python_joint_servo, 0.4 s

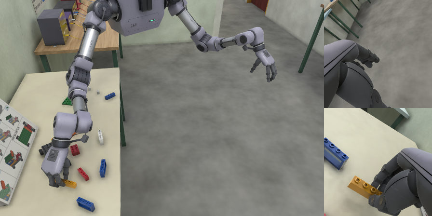R joints 24 40 61 10 -59 42, 528 -691 59, 3 -4 -100, 60 -80 5, 10, tips 14 34 124, 21 58 125, 5 59 125, -11 40 59, -27 38 54. L joints 26 26 93 25 -82 1, 592 424 134, 0 0 -100, -100 0 0, 96, tips 15 12 123, 26 -105 124, 5 -106 125, -16 -106 122, -40 -102 103. Torso joints 387. Base. Camera 1191 -735 846, -62 48 -62, 61 79 0
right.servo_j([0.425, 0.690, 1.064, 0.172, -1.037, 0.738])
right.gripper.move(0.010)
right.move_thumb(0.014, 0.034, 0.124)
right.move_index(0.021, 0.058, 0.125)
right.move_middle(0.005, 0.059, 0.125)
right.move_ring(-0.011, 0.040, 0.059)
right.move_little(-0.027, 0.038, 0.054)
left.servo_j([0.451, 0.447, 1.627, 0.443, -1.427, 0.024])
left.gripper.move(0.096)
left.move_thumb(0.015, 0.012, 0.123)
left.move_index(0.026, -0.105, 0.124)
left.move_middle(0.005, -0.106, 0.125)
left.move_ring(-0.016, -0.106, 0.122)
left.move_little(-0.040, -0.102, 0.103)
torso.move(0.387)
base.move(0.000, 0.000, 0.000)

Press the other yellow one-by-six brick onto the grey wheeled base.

right.servo_j([0.301, 0.641, 1.428, -0.018, -1.437, 1.112])
right.gripper.move(0.000)
right.move_thumb(0.019, 0.064, 0.110)
right.move_index(0.020, 0.041, 0.118)
right.move_middle(0.005, 0.046, 0.118)
right.move_ring(-0.012, 0.042, 0.057)
right.move_little(-0.027, 0.039, 0.053)
left.servo_j([0.452, 0.446, 1.627, 0.442, -1.427, 0.024])
